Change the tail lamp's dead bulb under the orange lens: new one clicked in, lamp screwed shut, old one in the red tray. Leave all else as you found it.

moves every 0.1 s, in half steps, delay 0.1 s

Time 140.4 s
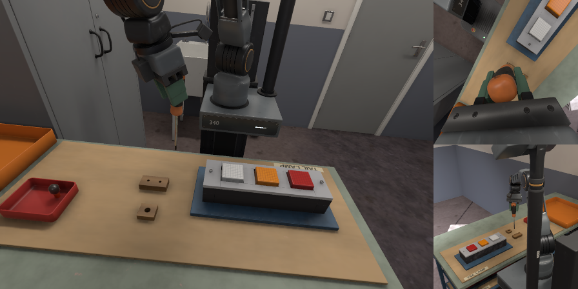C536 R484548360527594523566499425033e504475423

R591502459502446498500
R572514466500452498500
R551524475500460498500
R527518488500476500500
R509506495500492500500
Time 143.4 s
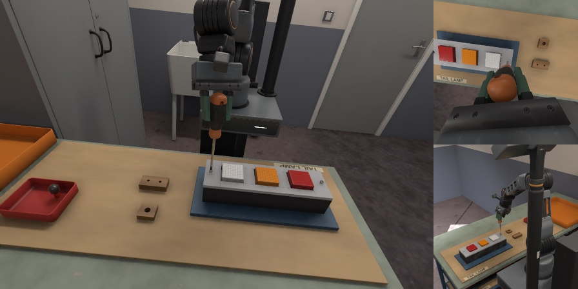C536 R504555353505592462401498483032e517468443

R504504499500576498500
R504504497500576498500
R505504495500578498500
R505504495498580498500
R503504495498588498500
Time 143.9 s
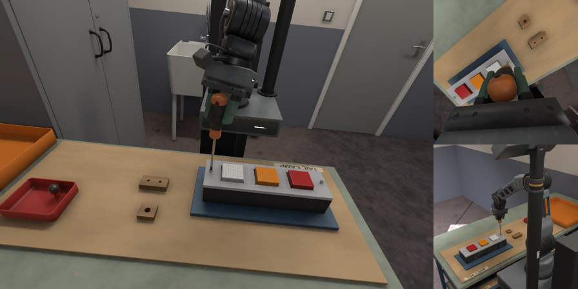C536 R505555352478593469415498553032e519468443

R503504495498598498500
R501504494498606498500
R501504494498608498500
R499504494496610499500
R497504494496610499500
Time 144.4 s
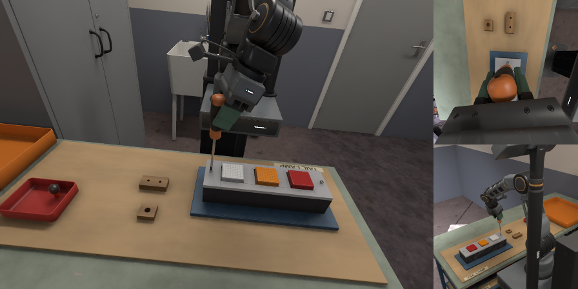C536 R506555351461592500494497600032e521471429

R497506494496612499500
R495506495496612501500
R495506497496608501500
R494506497496610501500
R496506499498600500500
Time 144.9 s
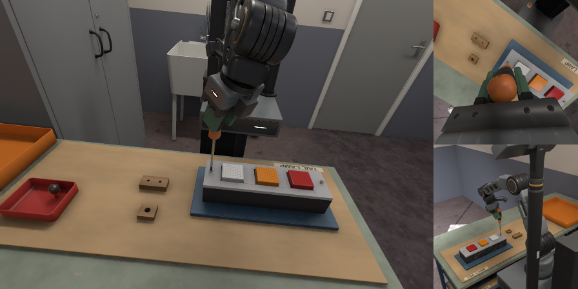C536 R505555350480592532582498557032e519478414

R496506499498580500500
R498502500498550502500
R498494500
R500488500500488500500
R502488500500458500500
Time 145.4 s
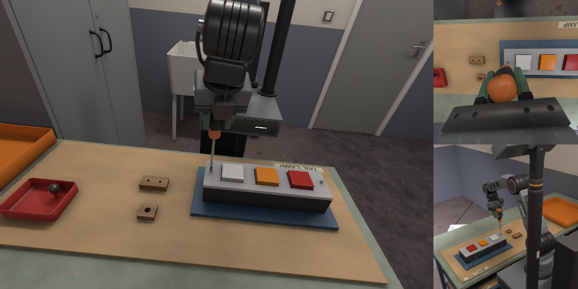C536 R504554350497592538599499512032e515481410

R504494499500432500500
R504498501500408500500
R504498501500394500500
R505498503500390502500
R505498503500390500500
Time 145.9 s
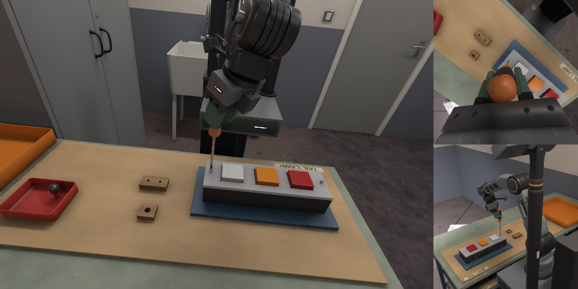C536 R505553350471593524562499579032e519477415

R503498506502390500500
R503498506502388500500
R501500506500390500500
R499500506500392500500
R499498506502394500500
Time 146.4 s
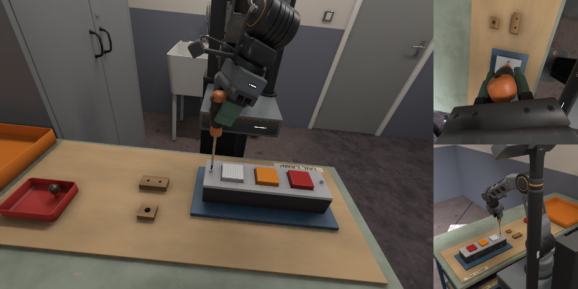C536 R506553351465592486462499592032e521470432

R499498504502398500500
R496500503500408502500
R494500503500418502500
R496500503502422502500
R496500501502422500500
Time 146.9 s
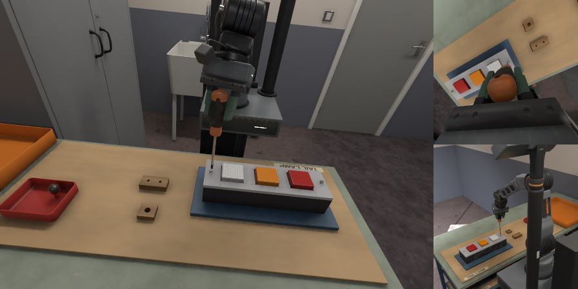C536 R505553352488592464405499530032e519468445

R496500501500422500500
R494500501500420502500
R496500501500416502500
R496500499502412500500
R496502499502402500500
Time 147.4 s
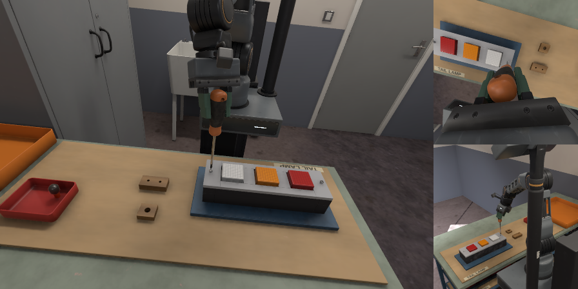C536 R504553352516593465410499456032e517468443

R495502497500392500500
R497500494500388500500
R497500496500394500500
R497500496500412500500
R500500498500434500500
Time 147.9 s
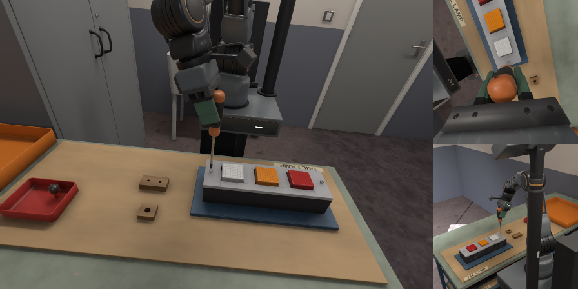C536 R503553351538592494486499401032e511472429

R500500498498466500500
hold
R500500500500500500500
R500500500
hold
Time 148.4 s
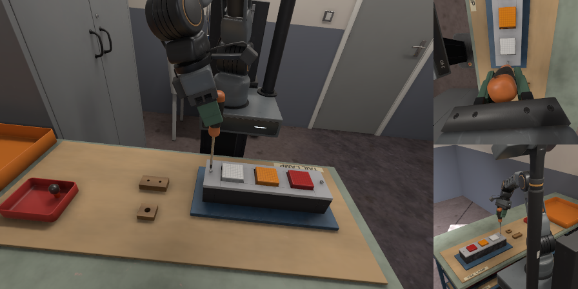C536 R503553351538592502509499400032e509474424

hold
R500504500
R500508498
R500510500
R500508500500506500500
R500506502500528502500
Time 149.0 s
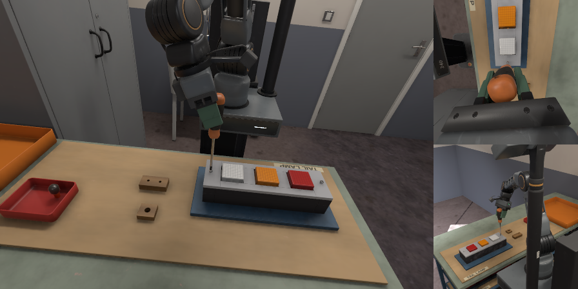C536 R503554351539592502508499400032e509474423

R503504504500554502500
R503504504500584500500
R503504504500604500500
R505504503500610500500
R505504503500608500500
